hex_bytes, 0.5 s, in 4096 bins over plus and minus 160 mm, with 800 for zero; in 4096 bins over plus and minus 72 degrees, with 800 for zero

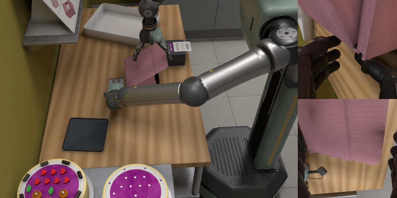R 0 959 1161, 5 100 0, 100 -5 8, 126, tips 0 -76 145, 23 74 146, 0 74 146, -23 74 146. L -161 1121 1131, -6 53 84, 4 85 -53, 21, tips 0 20 145, 23 -18 146, 0 -18 146, -23 -18 147. Base. Camera 1992, -1 73 69, 100 2 0

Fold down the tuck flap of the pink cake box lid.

7ED8CF83A76C80080700080080080080080080080080080080080080086581280A800800800D53800800800800800800800800800800800800800800800
